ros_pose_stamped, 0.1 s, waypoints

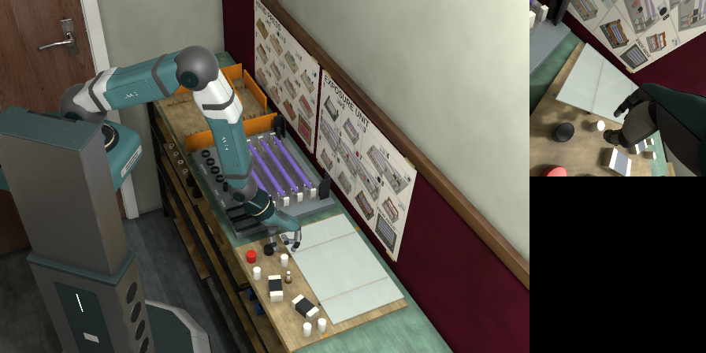R 104 -513 904, -16 -5 -99, 30 -96 0, 18, tips 15 24 124, 15 69 125, 6 43 74. Base. Camera -989 -807 2225, 70 22 -68, 31 -95 0
pose: {position: {x: 0.1043, y: -0.5131, z: 0.9039}, orientation: {x: 0.985, y: 0.149, z: -0.085, w: 0.012}}
gripper: {position: 0.0178}
thumb: {thumb_x: 0.0149, thumb_y: 0.0236, thumb_z: 0.1240}
index: {index_x: 0.0154, index_y: 0.0695, index_z: 0.1255}
middle: {middle_x: 0.0061, middle_y: 0.0434, middle_z: 0.0743}
base: {forward: 0.0000, left: 0.0000, turn_left: 0.000}

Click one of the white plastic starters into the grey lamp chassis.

pose: {position: {x: 0.1033, y: -0.5136, z: 0.8998}, orientation: {x: 0.985, y: 0.147, z: -0.086, w: 0.013}}
gripper: {position: 0.0171}
thumb: {thumb_x: 0.0144, thumb_y: 0.0233, thumb_z: 0.1246}
index: {index_x: 0.0148, index_y: 0.0694, index_z: 0.1256}
middle: {middle_x: 0.0060, middle_y: 0.0440, middle_z: 0.0742}
base: {forward: 0.0000, left: 0.0000, turn_left: -0.001}
